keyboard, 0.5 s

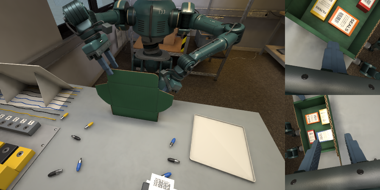R -120 282 462, 43 89 -11, -20 -3 -98, 46. L 107 486 524, -43 90 -8, -16 1 99, 0. Base. Camera 581, 0 68 74, 100 0 0

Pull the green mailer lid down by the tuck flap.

R> d11 f22 s2 k1 x46 L> f11
